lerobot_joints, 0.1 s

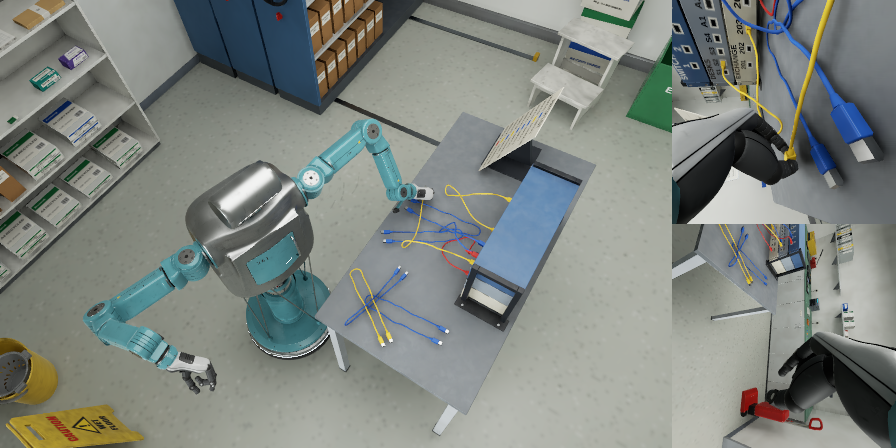R joints 96 94 -56 118 103 -69 -44, 433 -407 1181, 49 -28 -83, 49 87 0, 15, tips 15 26 124, 15 68 126, 6 44 74. L joints 78 103 -123 105 10 -63 77, 188 715 825, -46 55 -70, -77 -64 0, 1, tips 15 -36 123, 16 -58 125, 7 -44 65. Torso joints 297. Base. Camera 970 -208 2526, -45 26 -85, 62 78 -9
{"right_j1.pos": 96.3, "right_j2.pos": 94.0, "right_j3.pos": -56.1, "right_j4.pos": 118.5, "right_j5.pos": 102.8, "right_j6.pos": -69.4, "right_j7.pos": -43.7, "right_grip.pos": 15, "right_thumb_x.pos": 15.1, "right_thumb_y.pos": 26.1, "right_thumb_z.pos": 124.5, "right_index_x.pos": 15.1, "right_index_y.pos": 67.6, "right_index_z.pos": 125.8, "right_middle_x.pos": 6.0, "right_middle_y.pos": 43.7, "right_middle_z.pos": 74.1, "left_j1.pos": 77.7, "left_j2.pos": 103.1, "left_j3.pos": -123.3, "left_j4.pos": 104.9, "left_j5.pos": 10.2, "left_j6.pos": -63.5, "left_j7.pos": 77.4, "left_grip.pos": 1, "left_thumb_x.pos": 15.1, "left_thumb_y.pos": -35.5, "left_thumb_z.pos": 123.4, "left_index_x.pos": 16.3, "left_index_y.pos": -58.3, "left_index_z.pos": 124.6, "left_middle_x.pos": 6.6, "left_middle_y.pos": -43.9, "left_middle_z.pos": 65.2, "t1.pos": 296.8, "forward.pos": 0.0, "left.pos": 0.0, "turn_left.pos": 0.0}

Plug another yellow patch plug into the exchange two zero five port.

{"right_j1.pos": 96.3, "right_j2.pos": 94.0, "right_j3.pos": -56.1, "right_j4.pos": 118.5, "right_j5.pos": 102.8, "right_j6.pos": -69.3, "right_j7.pos": -43.7, "right_grip.pos": 15, "right_thumb_x.pos": 15.1, "right_thumb_y.pos": 25.4, "right_thumb_z.pos": 124.1, "right_index_x.pos": 14.8, "right_index_y.pos": 67.6, "right_index_z.pos": 125.8, "right_middle_x.pos": 5.8, "right_middle_y.pos": 43.7, "right_middle_z.pos": 74.0, "left_j1.pos": 77.8, "left_j2.pos": 108.0, "left_j3.pos": -117.1, "left_j4.pos": 109.7, "left_j5.pos": 12.7, "left_j6.pos": -65.4, "left_j7.pos": 69.8, "left_grip.pos": 0, "left_thumb_x.pos": 16.1, "left_thumb_y.pos": -47.1, "left_thumb_z.pos": 119.8, "left_index_x.pos": 17.9, "left_index_y.pos": -47.9, "left_index_z.pos": 120.8, "left_middle_x.pos": 6.6, "left_middle_y.pos": -44.0, "left_middle_z.pos": 62.7, "t1.pos": 296.8, "forward.pos": 0.0, "left.pos": 0.1, "turn_left.pos": 0.0}
